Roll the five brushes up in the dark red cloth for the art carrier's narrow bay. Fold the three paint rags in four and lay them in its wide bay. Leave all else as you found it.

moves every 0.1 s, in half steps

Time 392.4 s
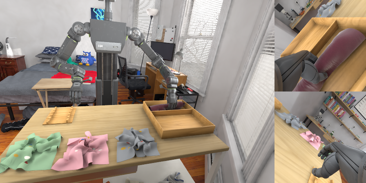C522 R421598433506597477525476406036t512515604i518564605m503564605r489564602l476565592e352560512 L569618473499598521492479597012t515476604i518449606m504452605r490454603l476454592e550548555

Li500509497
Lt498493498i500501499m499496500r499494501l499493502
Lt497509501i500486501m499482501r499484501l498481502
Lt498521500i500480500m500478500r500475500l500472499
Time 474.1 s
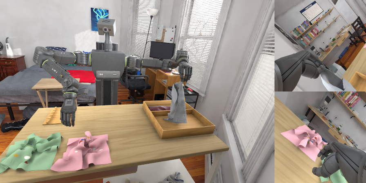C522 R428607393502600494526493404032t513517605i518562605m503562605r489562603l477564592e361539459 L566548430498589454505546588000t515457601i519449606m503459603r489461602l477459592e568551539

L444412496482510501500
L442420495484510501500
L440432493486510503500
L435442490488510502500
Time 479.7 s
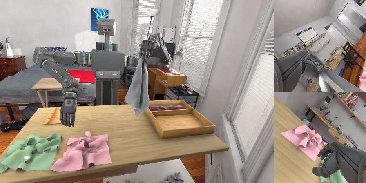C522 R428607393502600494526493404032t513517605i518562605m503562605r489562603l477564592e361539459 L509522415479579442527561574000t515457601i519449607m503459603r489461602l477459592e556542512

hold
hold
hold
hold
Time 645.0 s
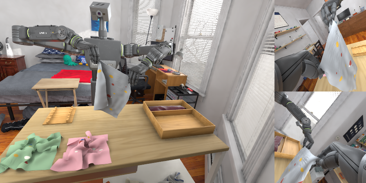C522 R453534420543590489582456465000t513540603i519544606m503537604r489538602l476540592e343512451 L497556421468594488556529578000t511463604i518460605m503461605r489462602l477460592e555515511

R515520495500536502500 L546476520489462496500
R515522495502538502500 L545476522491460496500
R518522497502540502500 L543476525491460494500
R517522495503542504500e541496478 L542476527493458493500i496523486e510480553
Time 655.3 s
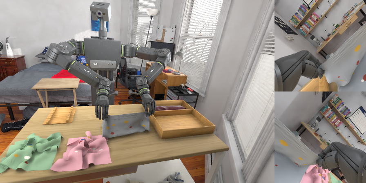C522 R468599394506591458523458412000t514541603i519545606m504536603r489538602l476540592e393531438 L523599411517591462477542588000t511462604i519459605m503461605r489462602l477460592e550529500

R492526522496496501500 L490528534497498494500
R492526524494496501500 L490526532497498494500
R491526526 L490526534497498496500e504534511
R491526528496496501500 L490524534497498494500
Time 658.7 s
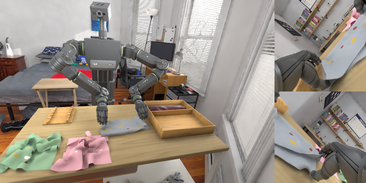C522 R463618413508587450528450418053t513508604i518574605m503574605r490574602l478572592e397543440 L517618432526586456478549584054t512493604i517426605m503426605r489426603l477425592e552550508

Rt500490500 L497500505l500499500
R497502505t500490500e516488501 L497500505
R497502505t501490500e516486501 Lt501505500
R497502507e521484502 L497500505
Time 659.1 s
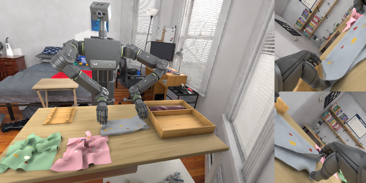C522 R463618413508586450528450418054t512507604i518574605m503574605r490574602l477575592e399540440 L516618433526586456478549584055t512494604i517427605m503426605r489426603l477424591e552550508

R497502507t501489499e521482502 L497500507
R496502509e525480503 L496498511
R496500511e529476505 L496498513t501505500
R497498515t501490499e534470506 L496496513
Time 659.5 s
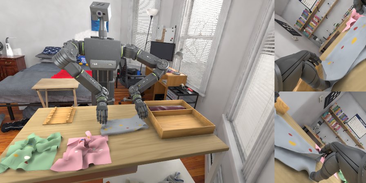C522 R463617414508587450528450418056t512505604i518574605m503574605r490574602l477575592e403536440 L516617434526586456478549584056t513496604i517427605m503426605r489426603l477424591e552550509

R495498515t501494500i500499500r500498500l500499500e536468508 L497496515500500502500t501504500
R495496515502500500500t501504501i500496500m500498500r500494500l500495500e530472507 L495494515
R492494514502500502500t501512500i500494500m500497500l500496500e523472506 L494492513500502502500t501502500
R494490513t501516499i500493500m500496500l500498499 L496488509500502502500
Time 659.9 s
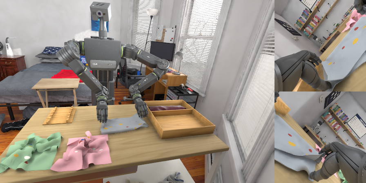C522 R462617416508587451528451418051t513507605i518570605m503572605r490569602l477569593e408532441 L516617436525586457477549584059t513499604i517427605m503426605r489426603l477424591e553549510

R494488511502498502500t500511499i500495500m500496500r500497500l499499498 L497486505502504502500t499497500
R496482511504494501500i500495500m500494500r500494500l499497498e476490492 L498480502505508503500t499496500
R498476509506486501500t499488500i500507500m500503500r500506500l499508498e457490486 L498476500505514505500
R497470507508480501500m500505500 L498470498507522507500
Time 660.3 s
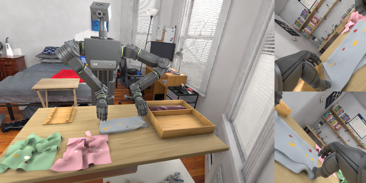C522 R462615418508588453531453417039t513516604i518566605m503568605r490566603l477568592e405529440 L515614437522588457480547586056t513496604i517427605m503426605r489426603l477424591e554547512

R497464505510472500500e430480485 L498464498509528506500
R499462504513468502500e422480486 L500462498511532506500
R499460504513466502500e431470490 L497462496511536506500
R501464504513464502500e451456497 L497464496511536504500
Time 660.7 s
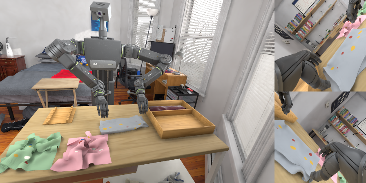C522 R462609419514591461545459421055t513505604i518573605m503573605r490574602l476575592e394525438 L515609436512591460493541591056t513495604i517427605m503426605r489426603l477424591e558540518

R501468504511466502500 L497468494511534504500
R503474504511466504500 L499472492511534502500
R503476504509468506500 L498476490511532502500
R502478502509468506500 L499478486510534500500
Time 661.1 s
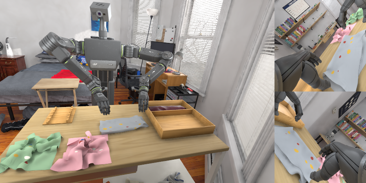C522 R463604420519593470561465429055t513505604i518573605m503573605r490574602l476575592e389518438 L515604435503593464511535593056t513495604i517427605m503426605r489426603l477424591e560535522

R505478503509468504500 L499478482510534500500
R505478503509466504500e483466505 L500478480512536500500
R507480503509466506500 L500478476512536500500
R507480503507466507500 L499480474510536500500
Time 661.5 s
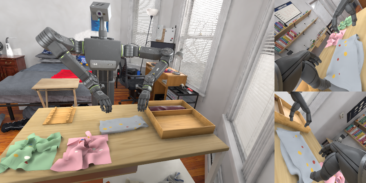C522 R464601420521595478574470440055t513505604i518573605m503573605r490574602l476575592e386512439 L515601432496595471530529591056t513495604i517427605m503426605r489426603l477424591e559528519

R507482503508466509500 L499482472510536498500
R507484503507466507500 L499484472509534496500
R507486503505470507500 L499482474507532497500
R505490503505472505500 L500484476506528497500e470460451
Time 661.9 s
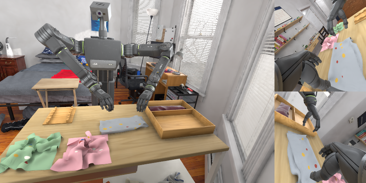C522 R466599421520597486586476454055t513505604i518573605m503573605r490574602l476575592e384508440 L515599427492597477547524585056t513495604i517427605m503426605r489426603l477424591e555517510

R507490503505472507500 L500488478507528497500e474474458
R507492503505470507500 L500492478509532494500e476492458
R509492502506468509500 L500496478511534492500e476498458
R509496502504466509500 L500498476511536492500e478510459
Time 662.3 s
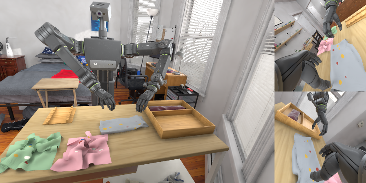C522 R467598421517598492593481469055t513505604i518573605m503573605r490574602l476575592e385507440 L515597423490598483562520576056t513495604i517427605m503426605r489426603l477424591e551514504

R511498502504464511500 L497498474508538490500e475514456
R513498504504460511500 L495498472508540490500e476522458
R513500504505458513500 L495498472506544489500e473528454
R513500504503458514500 L495500471506544487500e470536451
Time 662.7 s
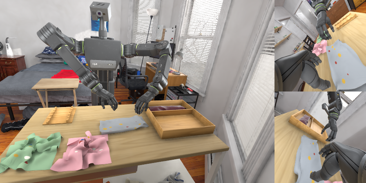C522 R469598422512599498599488490055t513505604i518573605m503573605r490574602l476575592e388507440 L515597419492599490579512561056t513495604i517427605m503426605r489426603l477424591e548517497

R514500501503458514500 L495500471506544487500e467536451
R515500503500460512500e526526495 L493500473506542487500e465538452
R513498502500462512500e521530494 L493500475504540487500e463540456
R511500502500468510500e515532495 L494498479502536489500e468536459
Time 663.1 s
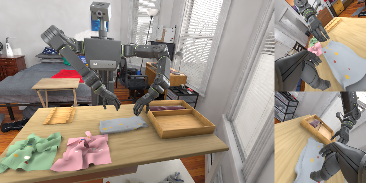C522 R471598422504600500599496513055t513505604i518573605m503573605r490574602l476575592e392510440 L514598414498600494592505540056t513495604i517427605m503426605r489426603l477424591e542522490

R507500503499474508500e513530495 L495498483501528492500e471528467
R505500503499482506500 L496498489501520494500e475520474
R502500502499488504500 L497500494
hold
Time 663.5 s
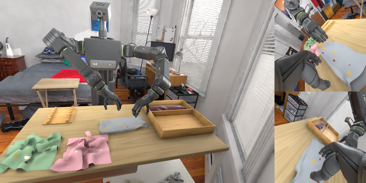C522 R473598422500600500597500525055t513505604i518573605m503573605r490574602l476575592e394513439 L514598411501600495596501527056t513495604i517427605m503426605r489426603l477424591e539526486

L498500502500502498500
R498498502 L498498502
hold
hold
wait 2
